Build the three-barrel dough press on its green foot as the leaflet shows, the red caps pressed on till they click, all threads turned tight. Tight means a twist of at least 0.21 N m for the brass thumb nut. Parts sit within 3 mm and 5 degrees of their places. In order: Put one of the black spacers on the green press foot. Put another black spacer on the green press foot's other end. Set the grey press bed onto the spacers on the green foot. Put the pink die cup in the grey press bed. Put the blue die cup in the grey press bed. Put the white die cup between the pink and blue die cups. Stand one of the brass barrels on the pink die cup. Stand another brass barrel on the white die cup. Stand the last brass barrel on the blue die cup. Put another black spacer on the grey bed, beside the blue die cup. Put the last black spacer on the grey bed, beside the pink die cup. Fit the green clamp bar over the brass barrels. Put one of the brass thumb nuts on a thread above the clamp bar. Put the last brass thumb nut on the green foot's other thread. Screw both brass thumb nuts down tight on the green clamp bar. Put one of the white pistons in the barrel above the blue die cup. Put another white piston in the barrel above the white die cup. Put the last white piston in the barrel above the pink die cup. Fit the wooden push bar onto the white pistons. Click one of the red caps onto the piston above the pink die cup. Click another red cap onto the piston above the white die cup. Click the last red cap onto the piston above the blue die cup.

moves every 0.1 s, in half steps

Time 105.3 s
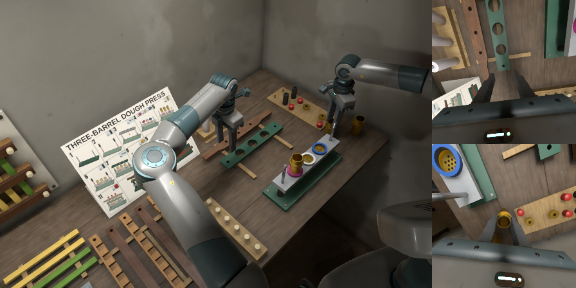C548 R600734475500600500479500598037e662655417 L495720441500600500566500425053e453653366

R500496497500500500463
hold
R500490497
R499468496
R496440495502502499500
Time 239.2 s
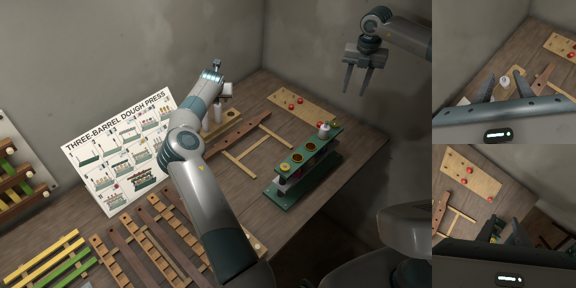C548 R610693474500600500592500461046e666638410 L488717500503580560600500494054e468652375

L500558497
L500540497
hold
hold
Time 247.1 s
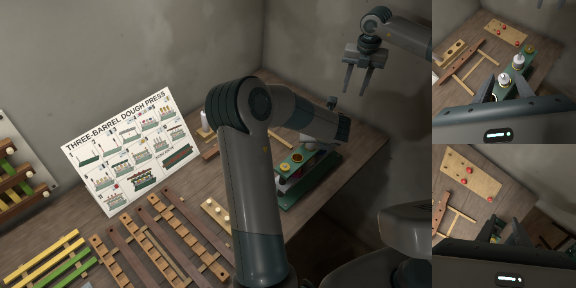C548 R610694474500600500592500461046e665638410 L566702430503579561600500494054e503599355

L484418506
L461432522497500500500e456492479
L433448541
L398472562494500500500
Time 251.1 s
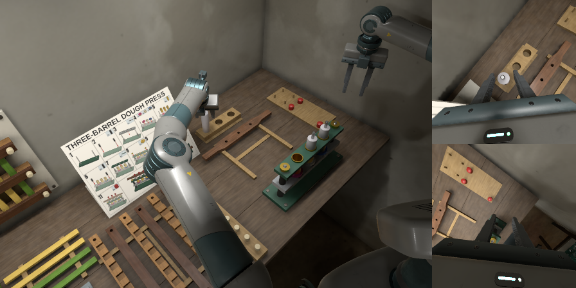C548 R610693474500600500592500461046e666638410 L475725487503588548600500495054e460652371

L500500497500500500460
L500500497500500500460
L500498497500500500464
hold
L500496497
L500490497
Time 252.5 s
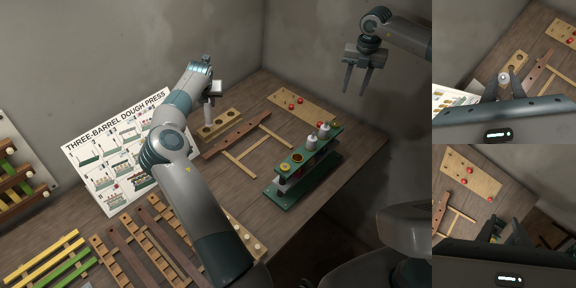C548 R610694474500600500592500461046e666639410 L481706482502588548600500495031e460639366

L615436391
L622440384
L624442383
L625444382
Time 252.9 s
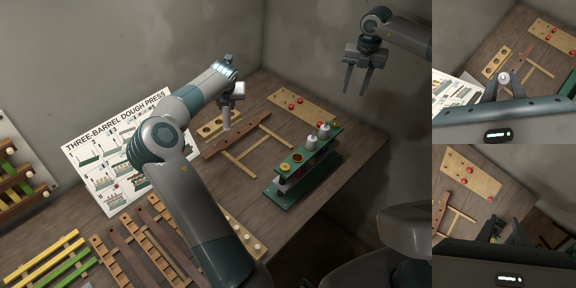C548 R610693474500600500592500461046e666638410 L499696466502587549600501495031e460623357

L625444382e535416458
L628444382e545418460
L628444382e552420462
L630446381e557426462
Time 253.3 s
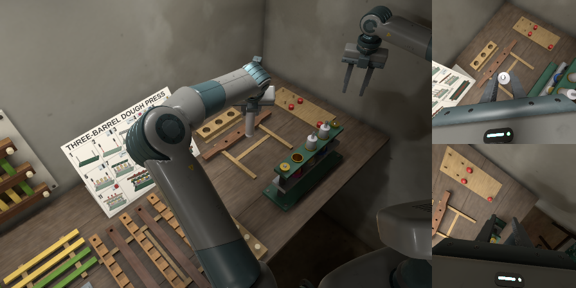C548 R610694474500600500592500461046e666639410 L520688448502587548600500495031e466609349

L630450381e564428464
L627456381e568434466
L625466385e571440469
L613480392e570448475
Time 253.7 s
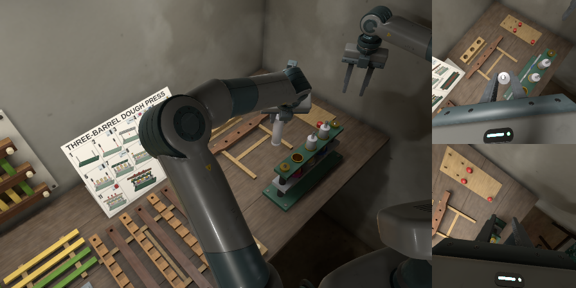C548 R610694474500600500592500461046e666639410 L540680429502587548600500495031e477597343

L591500413
L564516439
L536518465
hold
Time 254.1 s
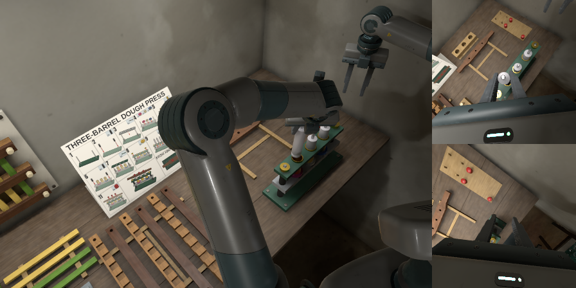C548 R610694474500600500592500461046e665639410 L553682418502588548600501495031e486592340

L504502492
hold
hold
hold
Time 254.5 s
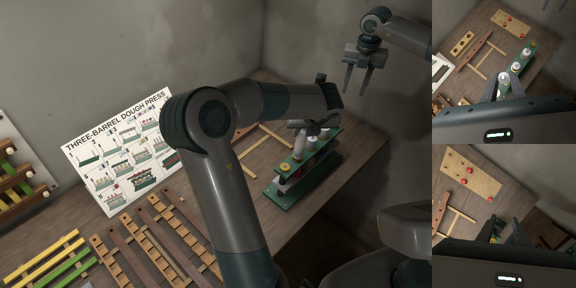C548 R610694474500600500592500461046e665639410 L553682417503588548600500495031e486592341

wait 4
L497498497
hold
hold
L497500497
L497502497
L499506498
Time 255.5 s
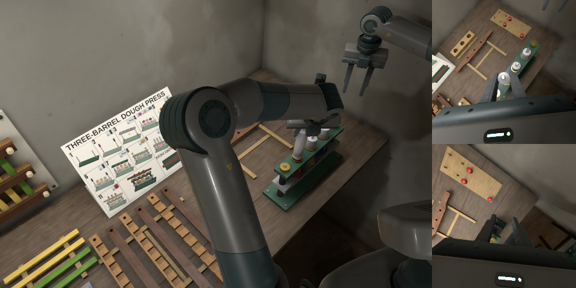C548 R610694474500600500592500461046e666639410 L553683417502588548600500495031e486592341

L499508498
L499510498
L497510497
L499508496
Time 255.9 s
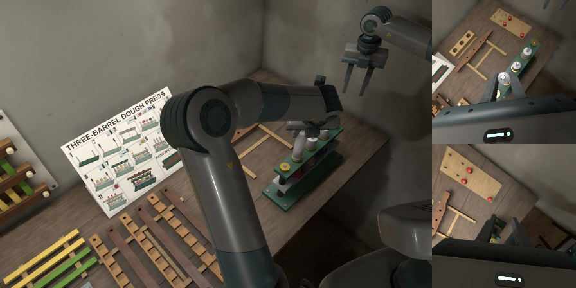C548 R610694474500600500592500461046e666639410 L553684418502588548600500495031e486592341

L499504496
hold
hold
hold
L497518497
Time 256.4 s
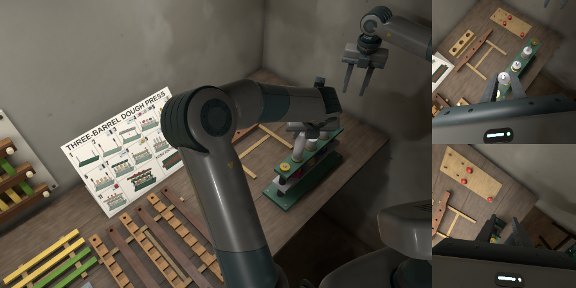C548 R610694474500600500592500461046e666639410 L553685417502588548600500495031e486592342

L497538497
L499558496
L497566497e519516529
L499570496e521516532
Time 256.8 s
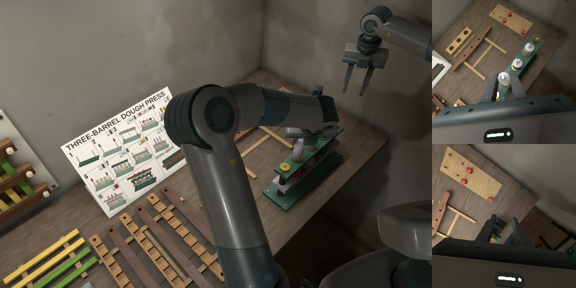C548 R610694474500600500592500461046e666639410 L553693418503588548600500495031e488594345

L499570496e523518533
L499562496e519520531
L497550497e515518527
L497530497
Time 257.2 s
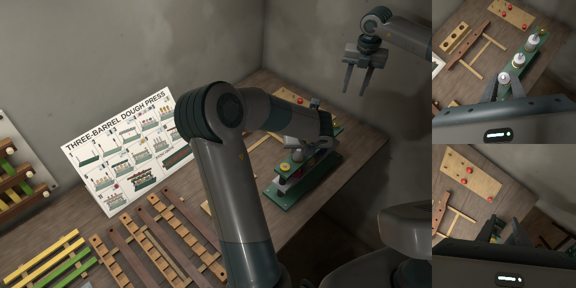C548 R610694474500600500592500461046e666639410 L553704418502588548600500495031e491596349

L499514496
hold
hold
hold
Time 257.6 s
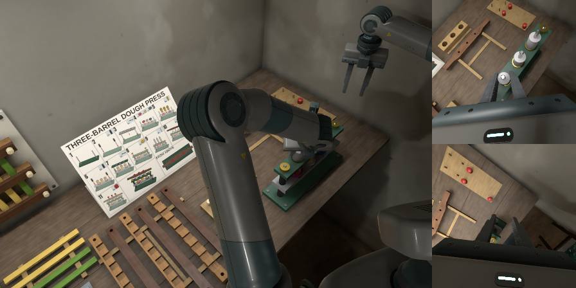C548 R610693474500600500592500461046e666638410 L553705417502587548600500494031e492596349

L499504498499500498516
hold
L499502498500500500500
L497494497
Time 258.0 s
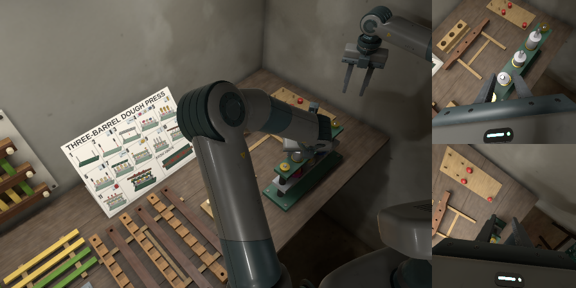C548 R610694474500600500592500461046e666639410 L553706418503588548600500494047e492597350

L497472497
L497450497
L497432497
L495424494499502498500
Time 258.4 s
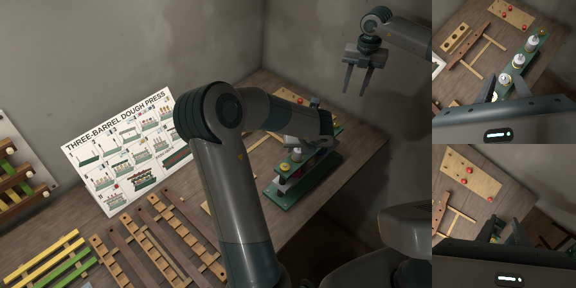C548 R610694474500600500592500461046e666639410 L553700418502588548600500494047e490595347

L481422493496504501500
L465420490492508499500
L445416484487512500500
L434412480484514500500
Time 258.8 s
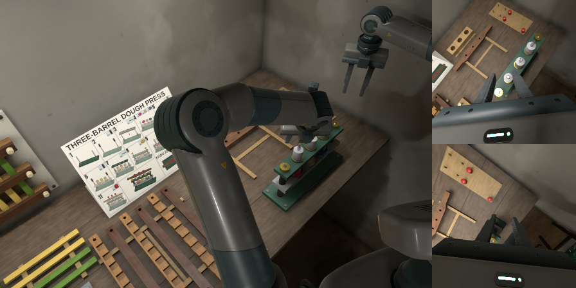C548 R610694474500600500592500461046e665639410 L549688416504589545600500491047e481595342

L432420478484514503500e423514468
L442434481486512502500e444512474
L463456487e467508486
L481476493496504501500
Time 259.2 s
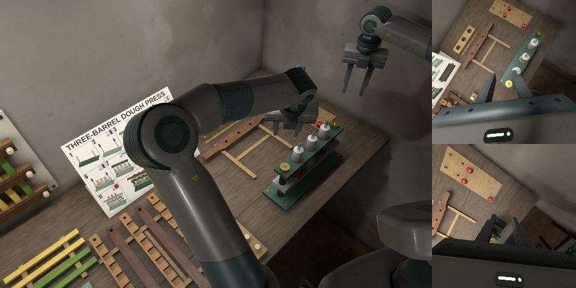C548 R610694474500600500592500461046e666639410 L539676414506593537599500484047e470596336

hold
hold
L499498496
hold
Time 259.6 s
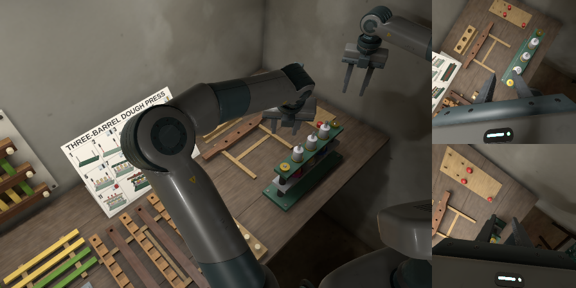C548 R610694474500600500592500461046e666639410 L539675414506593537599500484047e469596336

B500500504
B500499515
B501497530
B501495546
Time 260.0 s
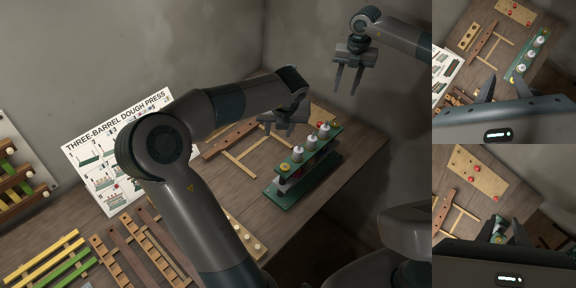C548 R600693476500600500594500467046e661639414 L532675411504593537599500489047e468596332

B501495558
B501494567
B502494571
B502494572
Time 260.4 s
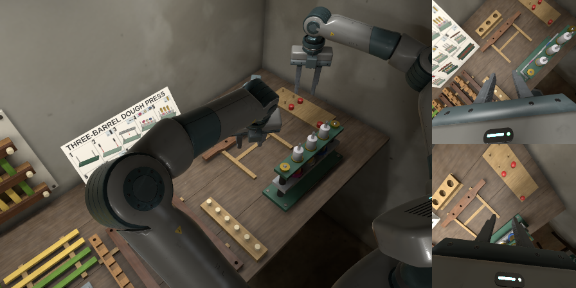C548 R563693478500600500599500486046e637638428 L509675401497593537600500509047e462596311

B501494568
B501495560
B501496549
B501497535
